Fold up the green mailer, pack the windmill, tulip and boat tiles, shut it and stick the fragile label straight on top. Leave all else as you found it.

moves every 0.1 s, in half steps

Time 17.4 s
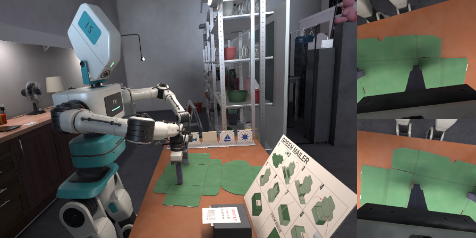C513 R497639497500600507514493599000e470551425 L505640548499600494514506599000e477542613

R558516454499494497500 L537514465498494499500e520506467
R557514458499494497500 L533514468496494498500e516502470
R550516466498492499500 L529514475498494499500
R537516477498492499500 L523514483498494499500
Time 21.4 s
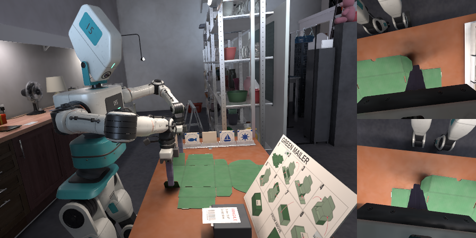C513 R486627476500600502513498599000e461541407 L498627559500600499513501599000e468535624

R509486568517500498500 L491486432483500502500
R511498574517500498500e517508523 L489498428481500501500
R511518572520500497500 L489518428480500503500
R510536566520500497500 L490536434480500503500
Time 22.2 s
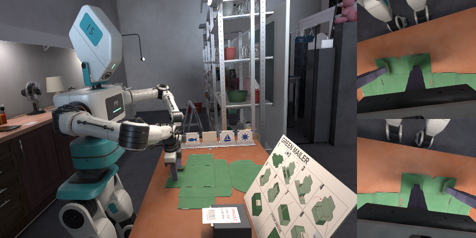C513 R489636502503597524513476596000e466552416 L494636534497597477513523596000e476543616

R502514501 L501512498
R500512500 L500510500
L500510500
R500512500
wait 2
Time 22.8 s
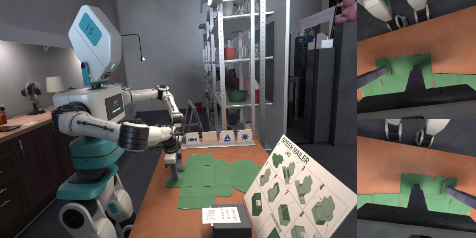C513 R490638502503597524513476596000e466553417 L494638533497597476513524596000e476544616

R501502494 L503498504
R501490480e496500495 L506486514e493486510
R500476450495500502500e483472464 L512474545505500498500e482476529
R500468423493500501500e476460456 L520468572510500498500e472476540
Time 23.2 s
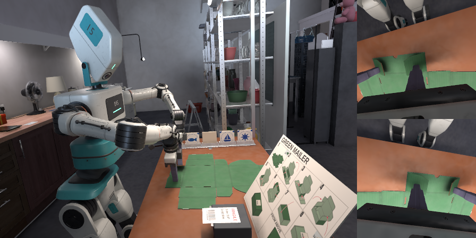C513 R490634495503597522513478597000e464551413 L496634540497598479513521597000e473541618

R519476413489500499500 L542478579512498495500e474482532
R542490413486500497500 L567490570511498492500e489488512
R569498426485500494500 L589498550512500490500
R590504442487502491500 L603504532511500488500
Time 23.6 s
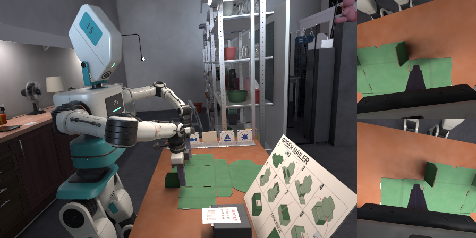C513 R501632478506599513512486598000e460545406 L512632553503599487513513598000e471538622

R598510448488502489500 L608510523509500487500
R602506448488500489500 L609508522508498486500
R600506449488500489500 L609506522508498486500e525504461
R599508451488502489500e519502528 L610506523508498484500e528502456
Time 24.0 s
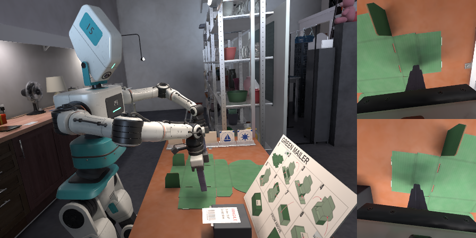C513 R523634466514599504512494599000e463546411 L536634558513599493513506599000e476540614

R597510450489502487500e522504535 L609508522510498485500
R590512455490502488500e519510533 L598514521509500487500
R559528475493500492500e513520527 L563528509505500491500
R527538496496500495500e510522524 L525538495
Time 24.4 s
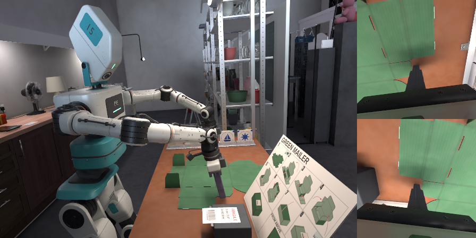C513 R539638459519598498513500599000e467549418 L553638562519598497513500599000e482544604

R509524516 L505526482
R505504525 L497506476
R503490524 L498488474
R502472517 L499470481
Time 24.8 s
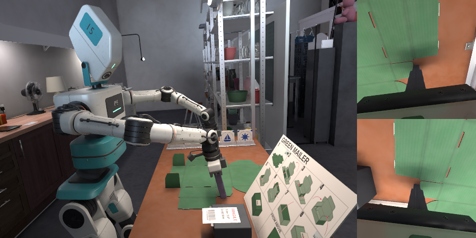C513 R540639461520598496513502599000e469550421 L553639560520598499512498599000e483545601

R501456523 L497456476
R500456525 L495458475
R498486508 L498486492
R497516489 L501516512
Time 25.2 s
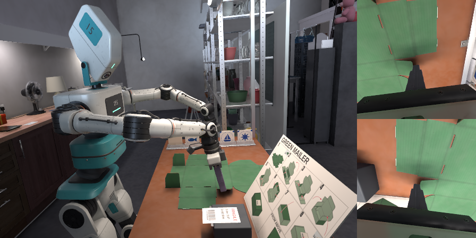C513 R540632462520598496513501599000e469547421 L553632558520598499513499599000e483542602

R497538485 L501538514
R499540493e501516503 L501542507
R498528504 L499528497
R502504510 L498504492
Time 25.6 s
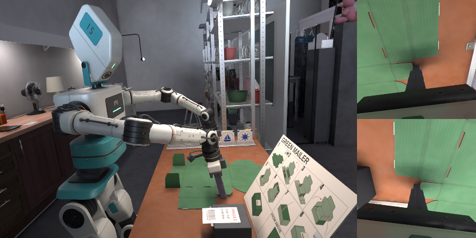C513 R540640461520598497513500599000e468550420 L553640560520598498513500599000e482546602

R501476514 L498474487
R502452522 L496454478
R503444533503498499500e500486500 L496446466e502468496
R504450543505498498500e506476510 L493450458495502497500e503468495
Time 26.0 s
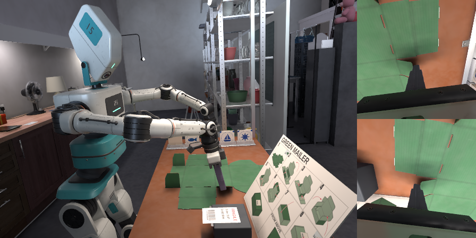C513 R540631464521598497513501599000e469547421 L552632557520598498512499599000e483542602

R506460553510498494500e508474511 L493460446491502495500
R507470563512496490500 L492470439485502494500
R508486570515496490500 L492486430482504495500
R511496574516496488500 L493496428481506492500
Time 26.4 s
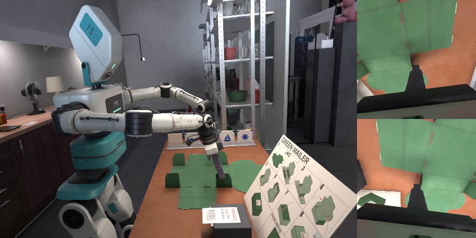C513 R542625478528596507510490599000e470544423 L551625542525596487515509598000e483539602

R510518571516494486500 L489518428480506491500
R508536566518494487500 L490534434480506491500e503524499
R506546560515494490500 L490548442483506493500e503528490
R505550550509496491500 L490552451489504494500e507532483
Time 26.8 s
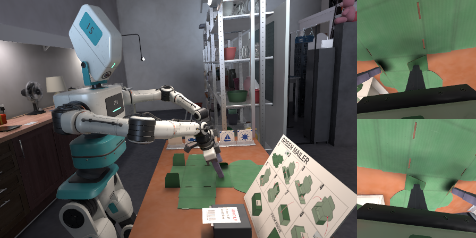C513 R544633492535592518505479598000e471550426 L549633528530592474520521596000e483544601

R503540529506498494500e502522513 L493540471495502497500e501524489
R500524509 L498522490e500512496
R500510500 L501512498498500499500e503504495
R498510499 Le501506498
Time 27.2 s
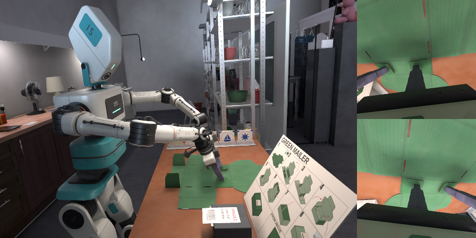C513 R544637494537591520504477597000e471554428 L548637526531591472521522595000e484547599

R498502495 L502500505
R495490484 L502488517
R490476454498502504500 L505474546502498501500
R489466431497502505500 L507466572504500502500
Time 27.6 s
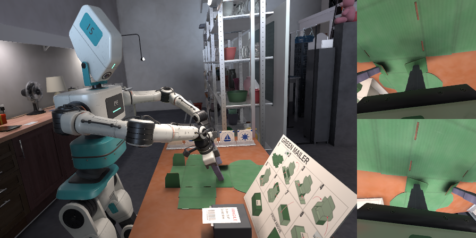C513 R543634490536591519505477597000e470552424 L549634530531591473520522595000e482546603

R479472421496498507500 L499472583506502506500
R463482428497494510500e473478445 L485482578506504510500e480484546
R444490461500488518500e486484470 L455492551504512518500e482486534
R428496495501480523540 L432498521503520524500
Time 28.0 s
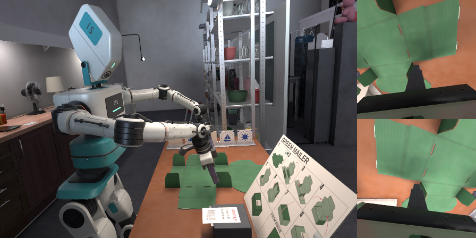C513 R535630476528594519502480598000e464548412 L544630546522594474523520595000e478543612

R440502515498474517540 L439500488501528514500
R462504520492468507540 L456500463498534504500
R471502525487466502540 L467502455496536498500
R472502523486466501540 L473502456496538495540
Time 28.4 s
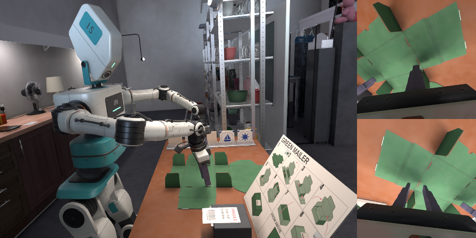C513 R525630480516597519481484597043e465547413 L533630540510595470544523587000e477544613

R473502522487466500540 L477502458496538495540
R475500521488466501526 L479502459496536495540
R474500520488464501500e512488520 L480502460495536493540e507506488
R471502521488464501500e509488516 L480502462495538493540e508504486
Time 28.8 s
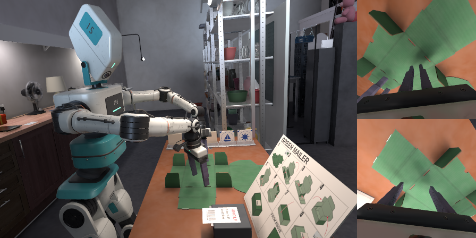C513 R518630485511599513453494588090e467545417 L528630530504593464570523567030e479546610

R467502519490466502500e507492513 L480500460496536495540
R466502516492466502500 L482500461496536495531
R464502512492464502500 L480504460495536493500
R461502513492464502500 L481504458496536491500
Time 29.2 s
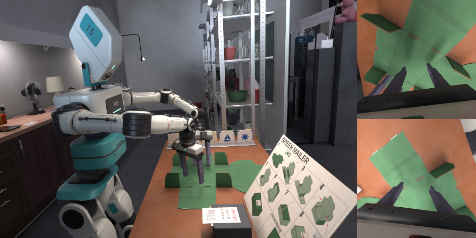C513 R510631489507599508431499572090e469544420 L524631521498592461587521544070e481549606

R460504511495464502500 L482506457494536490500
R460506511495464502500 L483506455494536490500e509508475
R460506508494466503500 L485506451493534487500
R459504510494466503500 L486510450494534486500
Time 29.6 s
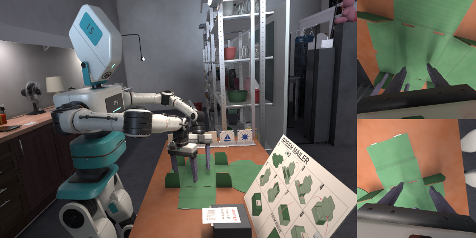C513 R501632491504600505414500551090e469544421 L520632511495590457597514518070e483551600

R457504509494464503500 L487512448492532485500
R459504510495464502500 L488510446492532485500
R460504508495464502500 L487514448492532485500
R460504506495466504500 L487520452494530486500
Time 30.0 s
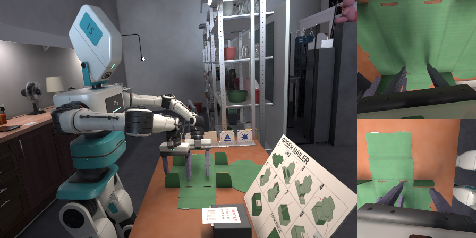C513 R492633493501600502403501525090e470544423 L517635499494589454600503493070e484556594

R468502505496472503500e504494509 L493528471496518491500
R477502506496480503500e504494509 L498532490
R488500505497490501500e503498506 L500528500
Re502500501 L500528500
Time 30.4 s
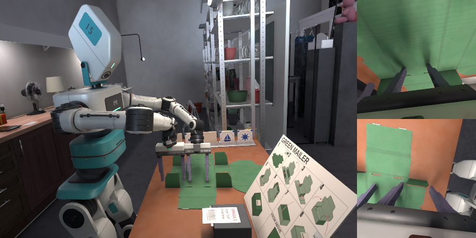C513 R487633494500600499401500513090e471543424 L517638497494588452599500487070e484559591

L500530500503500499500
hold
hold
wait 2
R504502497
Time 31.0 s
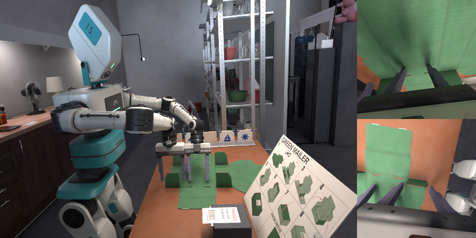C513 R487633494500600499401500513090e471543425 L517638497494588453599500487070e484559590

R506502497
hold
L500530500
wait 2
R501502480
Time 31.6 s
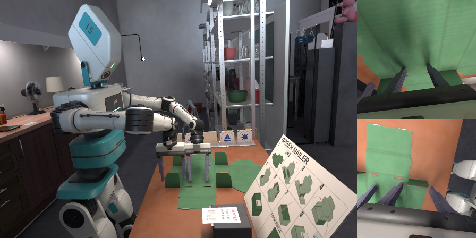C513 R488633494500600499401500513090e471543424 L517638497494588453599500487070e484559590

R501502464
R509498471
R520490488
R524480497
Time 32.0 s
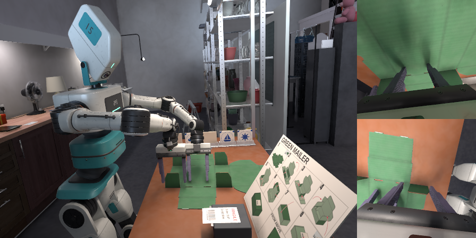C513 R489632488500600500401500513090e469542420 L517638497494588453599500487070e484559590

R526474498
R531472496
R537474495
R541476495e502482508
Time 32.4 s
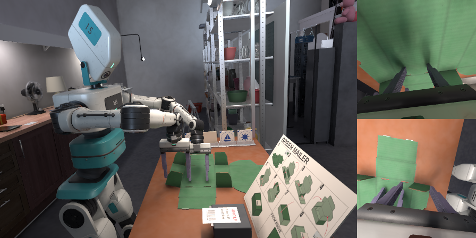C513 R493626488499600499401499513091e469540420 L517638497494588453599500487070e484559590

R548480494e502484508 Le500506496
R554486493e502492505
R559492491500502496469e505496512
R561500492
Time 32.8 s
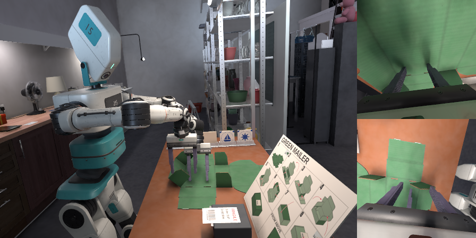C513 R502621487498600500401498513091e469537422 L517638497494588453599500487070e485558590

R563508493
R561518492499500497500
R554524493500500496465
R537522495500500496500
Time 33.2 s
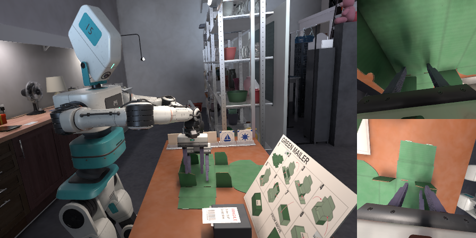C513 R512622486498600500401498513057e471540427 L517638497494588453599500487070e485558590

R515518497 L500526500
L500508500
L499482502
R508514498 L492442502
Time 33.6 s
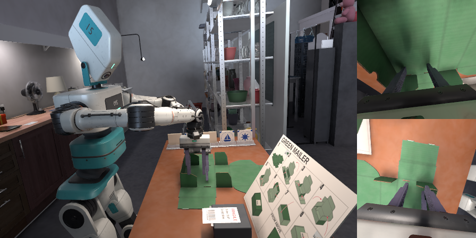C513 R514623486498600500401498513056e472541427 L516637497494588454599500487070e485557591

L487408502e502448522
L470406505e498442529
L456420506e495452531
L451456508e493472526
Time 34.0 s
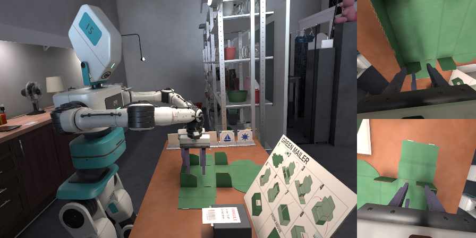C513 R514623486498600500401498513056e472541427 L510618498495588454599499487070e484546597

L455490508e494484520
L470504505e496496512
Le499506502
hold
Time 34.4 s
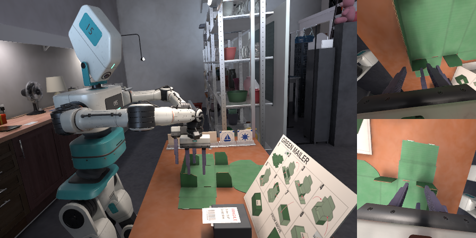C513 R515623486498600500401498513056e472540427 L503616499495588454599499487070e483545600

hold
hold
hold
L503504499
L504504500
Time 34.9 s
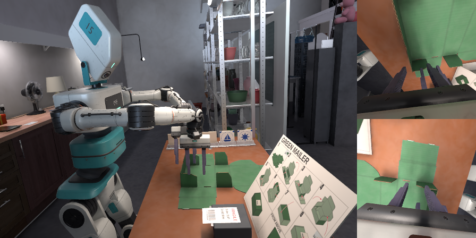C513 R515623486498600500401498513056e472540427 L503616499494588454599500487070e483545600

L504504500
hold
hold
L505520498
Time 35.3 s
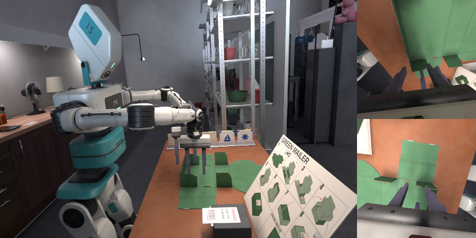C513 R515623486498600500401498513056e472540427 L504617499494588453599499487070e483545600

L510540498
L510564498e501530489
L510578498e501532489
L507576499
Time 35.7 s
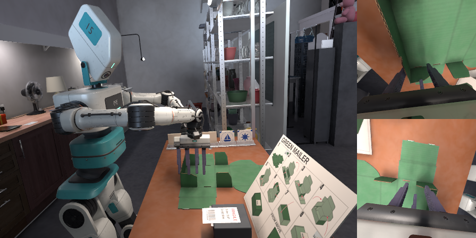C513 R515623486498600500401498513056e472540427 L505629498494588454599500487070e484551598

L504564500
L503548499
L502536501
R505504498 L502526501
